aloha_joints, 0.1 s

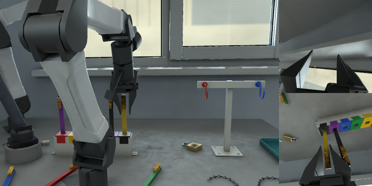R joints 29 -27 122 61 84 -14, 240 -189 137, 30 30 -91, -71 71 0, 24. L joints 0 -12 76 84 89 6, 310 292 292, 52 -2 -85, -8 99 -7, 75. Camera -196 -756 308, 65 74 -16, 75 -66 -1
[0.000, -0.207, 1.329, 1.474, 1.549, 0.105, 1.00, 0.514, -0.471, 2.133, 1.056, 1.457, -0.247, 0.32]

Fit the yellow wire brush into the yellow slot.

[0.000, -0.207, 1.329, 1.474, 1.549, 0.105, 1.00, 0.514, -0.466, 2.129, 1.047, 1.460, -0.241, 0.32]
